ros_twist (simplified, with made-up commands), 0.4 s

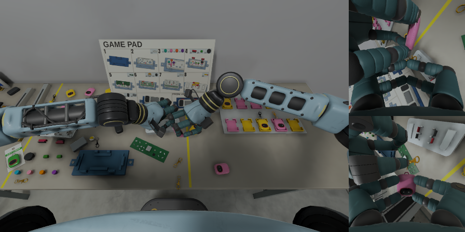R 351 -5 877, -30 64 -70, 29 -64 -71, 22, tips 19 -20 108, 19 19 107, -19 17 106, -19 -19 107. L 413 12 872, 35 -61 -71, -48 53 -70, 0, tips 18 7 108, 19 -8 108, -19 -7 109, -19 6 108. Base. Head 0 56. Camera 124 0 1318, 56 0 -83, 0 -100 0

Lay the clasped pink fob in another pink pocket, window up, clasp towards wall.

right_twist: {linear: {x: 0.000, y: 0.000, z: 0.000}, angular: {x: 0.00, y: 0.00, z: 0.00}}
right_gripper: {position: 0.007}
right_thumb: {thumb_x: 0.000, thumb_y: 0.000, thumb_z: 0.000}
right_index: {index_x: 0.000, index_y: 0.000, index_z: 0.000}
right_middle: {middle_x: 0.000, middle_y: 0.000, middle_z: 0.000}
right_ring: {ring_x: 0.000, ring_y: 0.000, ring_z: 0.000}
left_twist: {linear: {x: -0.016, y: -0.005, z: 0.003}, angular: {x: 0.00, y: 0.00, z: 0.02}}
left_gripper: {position: 0.000}
left_thumb: {thumb_x: 0.000, thumb_y: 0.000, thumb_z: 0.000}
left_index: {index_x: 0.000, index_y: 0.000, index_z: 0.000}
left_middle: {middle_x: 0.000, middle_y: 0.000, middle_z: 0.000}
left_ring: {ring_x: 0.000, ring_y: 0.000, ring_z: 0.000}
cmd_vel: {linear: {x: 0.000, y: 0.000}, angular: {z: 0.000}}
head: {pan: 0.00, tilt: 0.00}
